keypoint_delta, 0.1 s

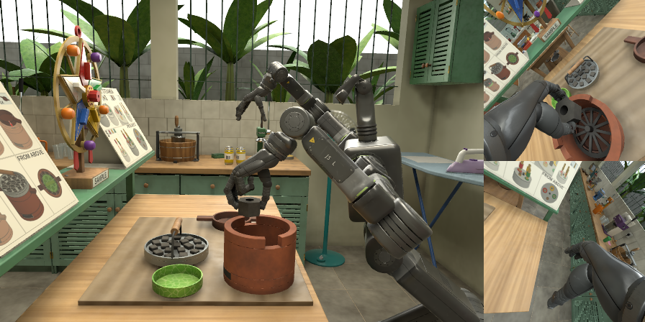R 43 87 1586, 0 100 0, -96 0 29, 96, tips 15 -12 123, 21 106 124, 4 106 125, -13 107 122, -28 104 102. L 23 249 847, 0 100 0, 99 0 -14, 45, tips 15 -16 124, 23 -76 126, 7 -75 125, -10 -43 56, -22 -42 51. Base. Camera 442, 0 17 99, 100 -3 0

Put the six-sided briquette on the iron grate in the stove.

R501500500499500500499500500 L525509491488500500518501503t501483497i499508499m500509498r500500500l501501501 B500500500
